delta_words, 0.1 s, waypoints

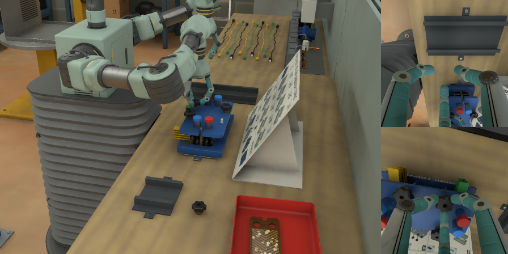R 21 585 1328, 0 100 0, 53 0 85, 27, tips 0 -21 146, 19 11 146, -20 11 145. L 53 518 1590, 0 100 0, 96 0 29, 43, tips 0 29 147, 26 -15 146, -25 -15 146. Base. Camera 692, 1 46 89, 100 -1 0

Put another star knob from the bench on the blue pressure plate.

R up 2 away 1 ccw 1 close 15t500517492i479489488m520487488 L away 1 open 1t500501500i500500500m500500500 B500500500
